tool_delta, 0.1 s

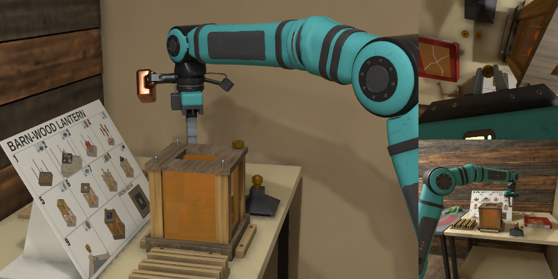R -46 342 1350, 0 100 1, 12 1 -99, 23. Camera 518, 0 24 97, 100 2 0

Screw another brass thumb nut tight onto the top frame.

R489521466499500437490
